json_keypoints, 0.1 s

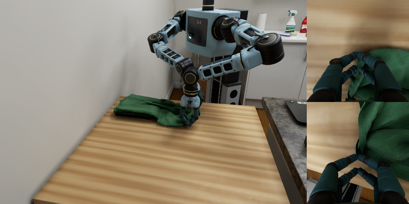R 226 218 878, -27 19 -94, 76 -55 -33, 0, tips 18 -7 128, 19 7 128, -19 5 127, -19 -5 128. L 345 339 876, 1 0 -100, 81 -58 1, 0, tips 18 5 131, 19 -5 132, -19 -8 130, -19 8 130. Base. Camera 860 1154 1425, -35 -84 -43, -92 39 -2
{"right": {"points": [258.7, 194.6, 991.6, 218.7, 223.0, 881.7, 234.0, 212.0, 875.1], "thumb": [18.5, -7.3, 128.5], "index": [18.6, 6.8, 128.3], "middle": [-18.6, 4.9, 127.4], "ring": [-18.6, -5.4, 127.7]}, "left": {"points": [344.4, 338.9, 996.2, 353.1, 332.7, 876.3, 336.8, 344.3, 876.2], "thumb": [18.5, 4.8, 131.5], "index": [18.6, -4.9, 132.3], "middle": [-18.6, -8.3, 129.7], "ring": [-18.6, 8.4, 129.8]}, "base": [0.0, 0.0, 0.000]}

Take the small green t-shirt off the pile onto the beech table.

{"right": {"points": [254.9, 197.0, 986.5, 208.5, 230.3, 880.5, 223.4, 219.6, 872.5], "thumb": [18.5, 5.4, 122.2], "index": [18.6, -13.3, 116.5], "middle": [-18.6, -13.2, 116.4], "ring": [-18.6, 13.4, 116.6]}, "left": {"points": [341.6, 341.2, 995.5, 350.3, 334.9, 875.5, 334.0, 346.6, 875.4], "thumb": [18.5, -15.9, 119.6], "index": [18.6, 26.0, 111.3], "middle": [-18.6, 17.2, 114.4], "ring": [-18.6, -17.1, 114.9]}, "base": [-0.1, 0.1, 0.000]}
